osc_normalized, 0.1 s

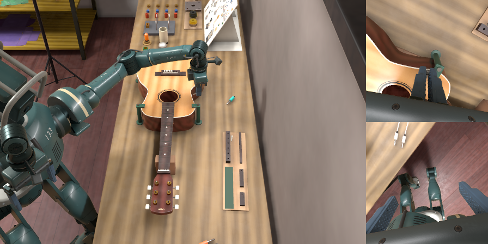R 324 -139 1152, 0 0 -100, 0 -100 0, 110. L 293 669 948, -1 1 -100, 73 -69 -1, 6. Base. Camera 1122 -474 2132, -45 56 -69, 79 61 -2

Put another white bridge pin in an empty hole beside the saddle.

[0.000, 0.000, 0.000, 0.000, 0.000, 0.000, -1.00, -0.025, 0.023, -0.034, -0.005, 0.008, -0.070, 1.00, 0.000, 0.000, 0.000]
